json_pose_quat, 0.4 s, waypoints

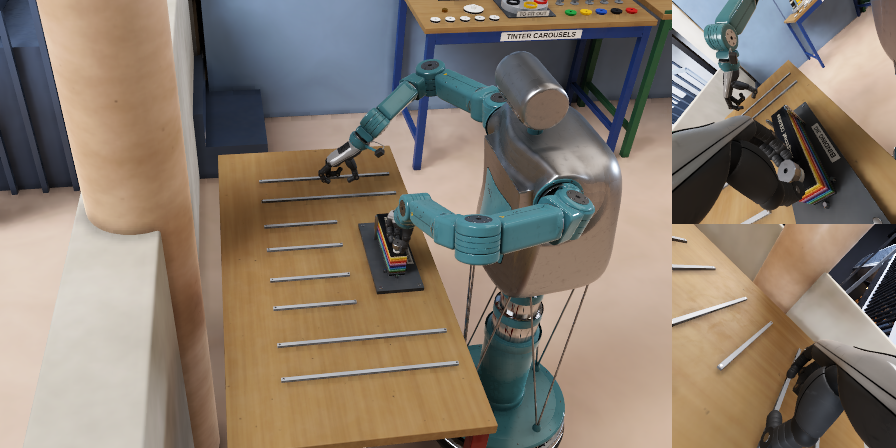R 509 -322 85, 0 0 -100, 100 0 0, 32, tips 15 14 109, 16 79 110, 6 43 74. L 398 15 110, 1 1 -100, -17 99 1, 32, tips 16 -23 124, 21 -71 125, 4 -71 125. Base. Camera 819 1476 1333, -13 -78 -61, -99 15 2
{"right": {"position": [0.509, -0.322, 0.085], "rotation": [0.001, -0.709, -0.705, -0.001], "gripper": 0.032, "thumb": [0.015, 0.014, 0.109], "index": [0.016, 0.079, 0.110], "middle": [0.006, 0.043, 0.074]}, "left": {"position": [0.398, 0.015, 0.110], "rotation": [0.003, -0.083, 0.997, 0.006], "gripper": 0.032, "thumb": [0.016, -0.023, 0.124], "index": [0.021, -0.071, 0.125], "middle": [0.004, -0.071, 0.125]}, "base": [0.000, 0.000, 0.000]}

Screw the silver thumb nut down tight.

{"right": {"position": [0.509, -0.321, 0.085], "index": [0.015, 0.080, 0.110]}, "left": {"position": [0.398, 0.013, 0.109], "rotation": [-0.002, -0.389, 0.921, 0.002], "index": [0.020, -0.070, 0.125], "middle": [0.005, -0.071, 0.125]}}
